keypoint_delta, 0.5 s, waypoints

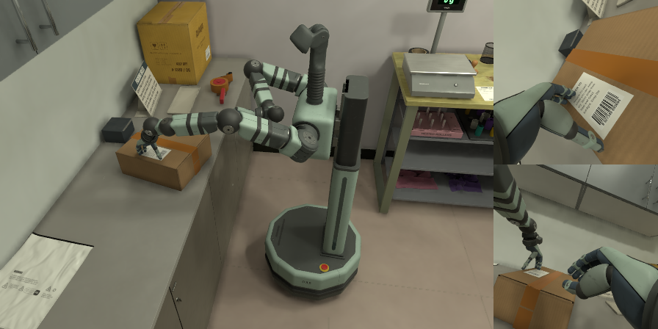R -113 877 1312, -79 52 -33, -61 -67 41, 12, tips 13 27 104, 18 52 105, 3 52 106, -10 53 102. L -437 954 1222, 10 100 0, 80 -8 -59, 81, tips 13 11 103, 18 -89 104, 3 -95 104, -10 -90 102. Base. Camera 1895, -3 64 76, 100 4 0

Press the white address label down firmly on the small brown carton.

R501500500497496501502502498t500500500i500500500m500500500r500500500 L549503479504498498504501498t500500500i500500500m502509502r500500500 B500500500
